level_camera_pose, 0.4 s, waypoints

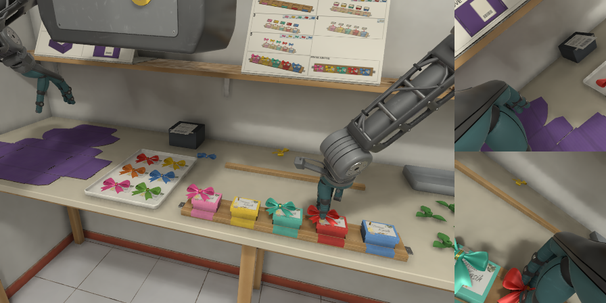R 259 416 582, 1 100 -4, 36 4 93, 7, tips 14 31 124, 24 52 125, 6 55 124, -10 43 55. L -544 269 899, 1 100 1, -39 1 -92, 96, tips 15 12 123, 21 -106 124, 4 -106 125, -13 -107 122. Base. Camera 476, 2 41 91, 100 -5 0
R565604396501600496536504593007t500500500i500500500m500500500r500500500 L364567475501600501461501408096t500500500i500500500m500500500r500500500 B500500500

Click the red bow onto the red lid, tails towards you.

R565606395501600496536504593000t502519494i498491496m499494497
